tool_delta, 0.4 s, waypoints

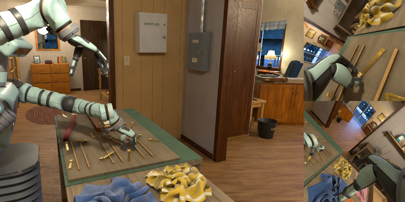R -194 86 749, -1 100 0, 92 0 40, 81, tips 13 -10 103, 18 89 104, 3 90 105. L -102 473 1058, -1 99 12, -100 0 -9, 10, tips 13 -23 104, 13 -54 105, 6 -37 62. Base. Camera 506, 0 23 97, 100 -1 0

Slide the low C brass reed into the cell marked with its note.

R501500500500500500500 L502500507500500500499t500499501i500499501m500500500 B500500500
